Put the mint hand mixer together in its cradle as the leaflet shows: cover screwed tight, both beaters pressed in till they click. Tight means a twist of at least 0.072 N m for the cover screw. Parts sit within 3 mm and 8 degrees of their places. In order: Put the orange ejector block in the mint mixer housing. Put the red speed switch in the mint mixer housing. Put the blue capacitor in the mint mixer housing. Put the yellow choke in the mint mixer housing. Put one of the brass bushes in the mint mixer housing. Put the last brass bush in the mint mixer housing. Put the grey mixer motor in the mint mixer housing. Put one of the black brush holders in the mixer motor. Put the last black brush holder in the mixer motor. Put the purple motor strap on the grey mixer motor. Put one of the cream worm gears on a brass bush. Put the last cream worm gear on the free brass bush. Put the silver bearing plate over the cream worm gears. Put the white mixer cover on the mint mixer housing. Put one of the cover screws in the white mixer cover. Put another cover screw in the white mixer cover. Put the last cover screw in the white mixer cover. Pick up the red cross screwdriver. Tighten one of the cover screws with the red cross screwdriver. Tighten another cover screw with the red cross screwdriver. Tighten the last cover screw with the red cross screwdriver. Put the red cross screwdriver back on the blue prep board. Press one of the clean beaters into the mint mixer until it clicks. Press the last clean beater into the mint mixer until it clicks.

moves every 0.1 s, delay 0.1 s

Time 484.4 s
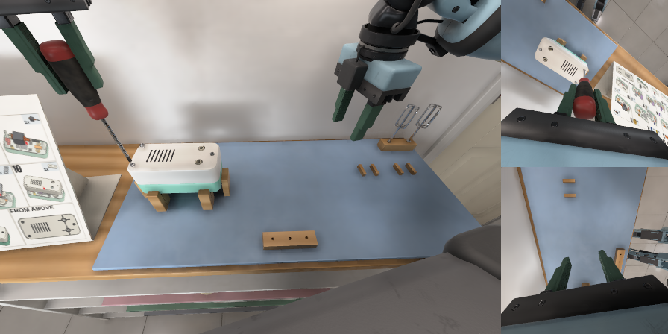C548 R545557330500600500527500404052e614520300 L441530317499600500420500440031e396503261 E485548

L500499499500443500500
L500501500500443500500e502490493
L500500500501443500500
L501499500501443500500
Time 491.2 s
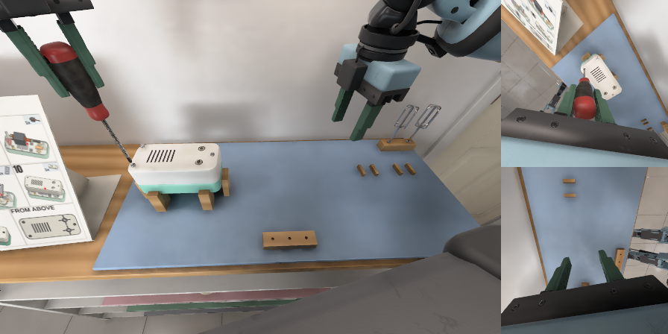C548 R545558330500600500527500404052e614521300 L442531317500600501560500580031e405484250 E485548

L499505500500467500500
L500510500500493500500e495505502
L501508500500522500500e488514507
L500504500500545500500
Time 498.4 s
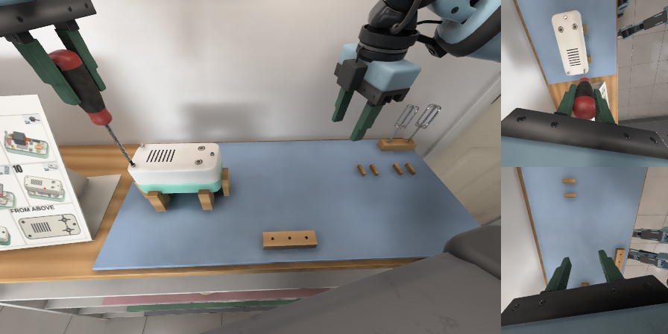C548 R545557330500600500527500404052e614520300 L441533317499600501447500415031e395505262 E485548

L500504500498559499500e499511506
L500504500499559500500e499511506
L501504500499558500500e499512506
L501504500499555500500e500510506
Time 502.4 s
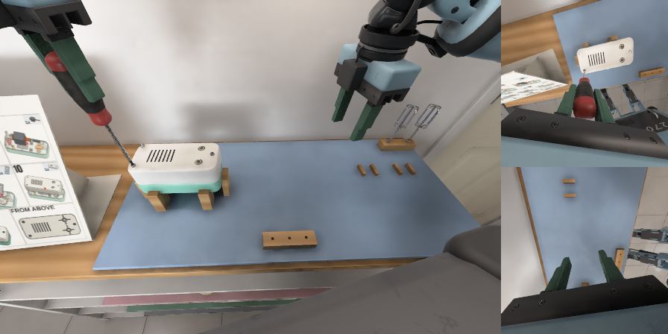C548 R545557330500600500527500404052e614521301 L442533317499600501585501448031e397495256 E485548

L499504500499545500500e495509504
L500504500499546500500e495511505
L500504500499547500500e496510505
L499504500499547500500e496510505
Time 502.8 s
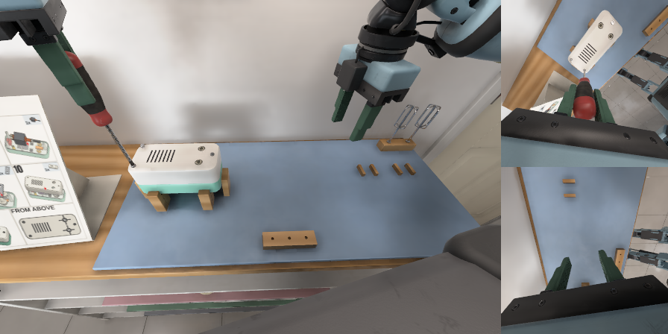C548 R545558330500600500527500404052e614521301 L442533317499600501533502406031e396498258 E485548

L499504500499546500500e496511505
L500504501499546500500e497511505
L500504501499547500500e497511505
L500504501500546500500e497510505
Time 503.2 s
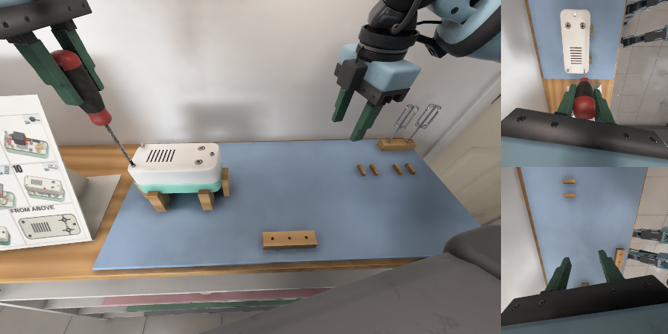C548 R545557330500600500527500404052e614521301 L442533317499600501466501406031e395502260 E485548

L500504500500539500500e497508503
L500504501500530500500
L500504501500518500500
hold
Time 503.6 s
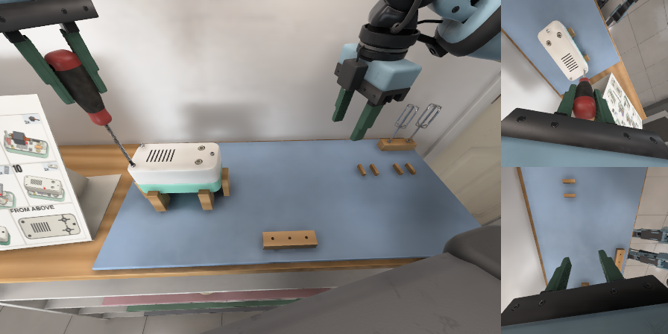C548 R545557330500600500527500404052e614520301 L441533317499600501429500429031e395504261 E485548

hold
L500497501500499499500
L500491501500497499500
L500485501500496500500
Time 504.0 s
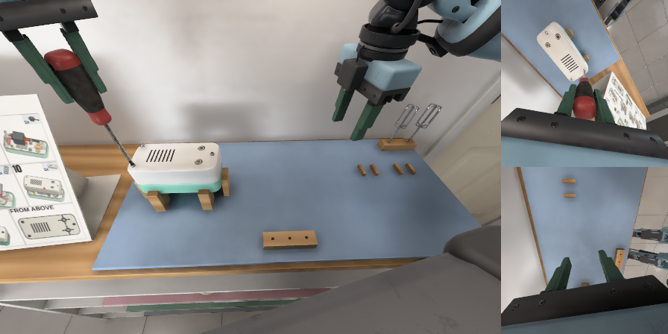C548 R545557330500600500527500404052e615520300 L441531317500600501430501429031e395503261 E485548

L500484500500494500500
L500485502500483500500
L500486504500471500500
L500488506500460500500e509487497
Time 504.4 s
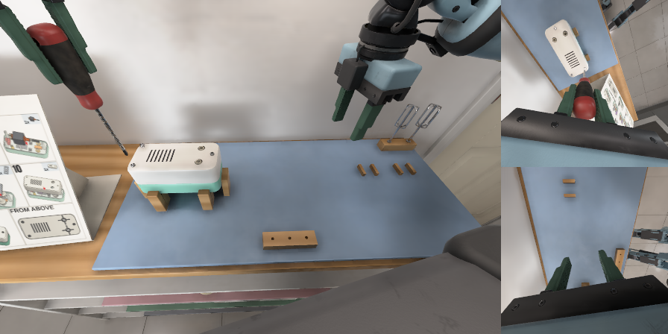C548 R545557330500600500527500404052e614520300 L441525318499600501450501413031e398500261 E485548

L500491506500453499500e509486496
L500493506501451499500
L499496506500451500500
L499496507500450500500
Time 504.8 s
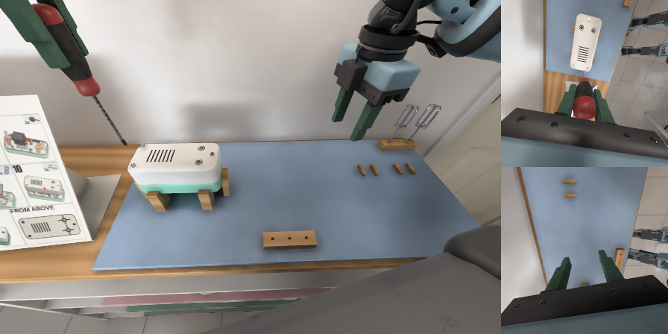C548 R545557330500600500527500404052e614520300 L441522321500600501520501402031e402495260 E485548

L500497507500450500500
L500498506501450500500e508491497
L499499506500451500500e509490497
L499499506500451500500
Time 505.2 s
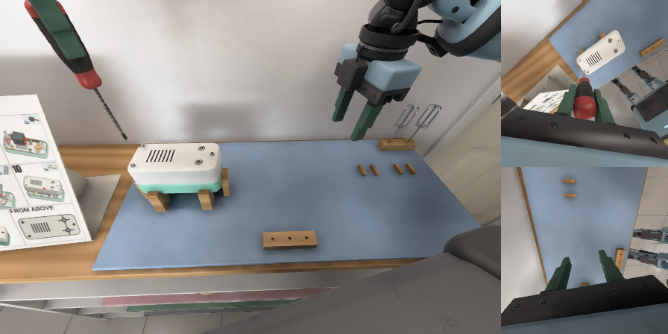C548 R545557330500600500527500404052e614520300 L441521323500600500581500442031e406491259 E485548

L500500506500450500500
L500501506500450500500
L500501506500450500500
L500501506500450500500e510493499
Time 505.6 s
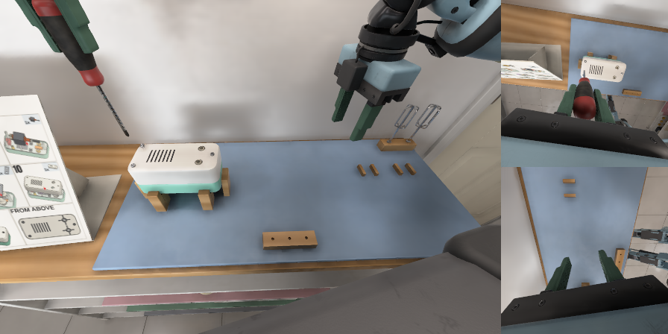C548 R545558330500600500527500404052e614520300 L441521326500600500599500513031e409489260 E485548

L499501506500450500500e510493498
L500502506500450500500e509494499
L500504507500450500500e507498501
L500504506500451500500e504502504
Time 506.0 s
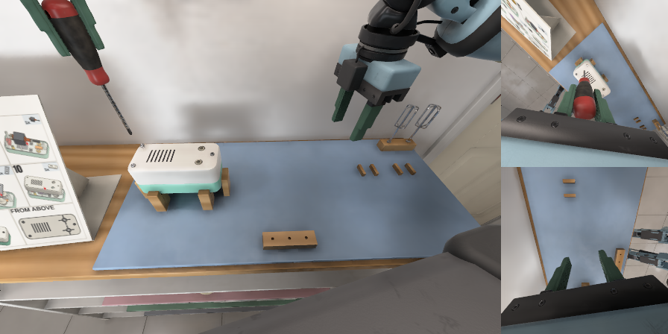C548 R545558330500600500527500404052e614521300 L441523329500600500563500578031e413487260 E485548

L499505506500452500500e503503504
L499505505500456500500e500504504
L500507504500463500500e499504504
L500509503500475500500e499503502
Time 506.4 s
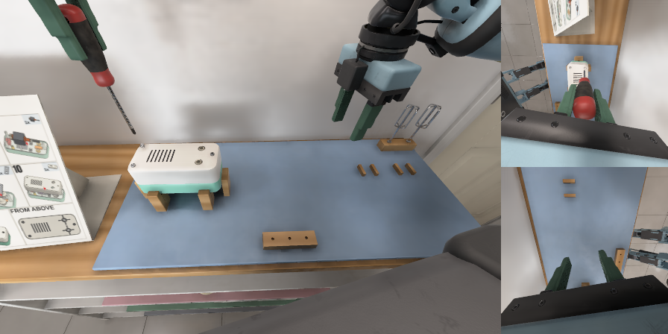C548 R545557330500600500527500404052e614520300 L441525331500600500503500600031e414489261 E485548

L500510502500486500500e499501501
L500506500500494500500
hold
hold
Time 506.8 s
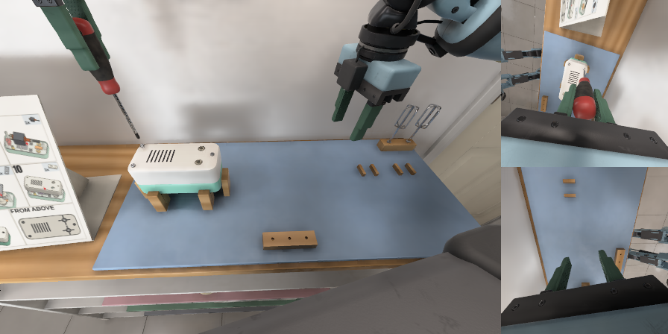C548 R545558330500600500527500404052e614520300 L441528332500600500490500600031e413489261 E485548

hold
L500501500
L501503500500500499500
L501504499
L500505499
L500505500e494505501
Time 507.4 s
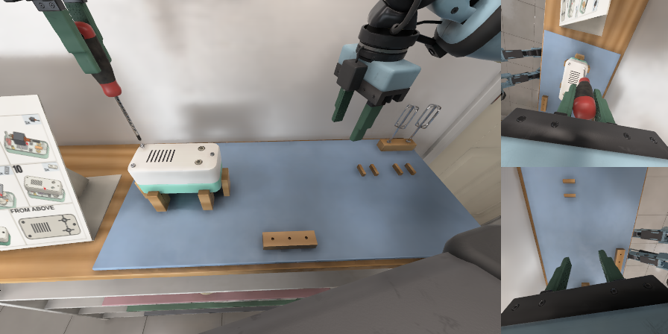C548 R545558330500600500527500404052e614521300 L441529331501600500490500600031e412489261 E485548

L500505500e493507503
L500505500e495505502
L500505500
L500504500
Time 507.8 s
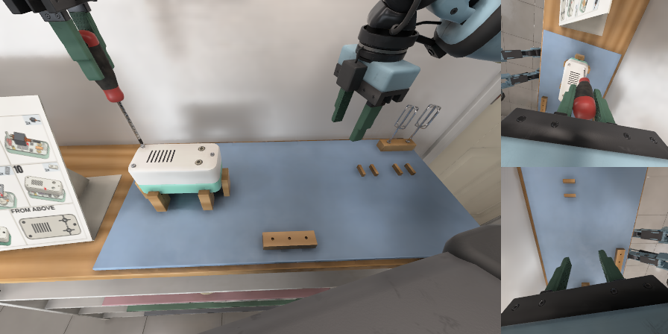C548 R545558330500600500527500404052e615521300 L441532331501600500490500600031e410492262 E485548

L501504500
L501505500
L500500500
L500500501
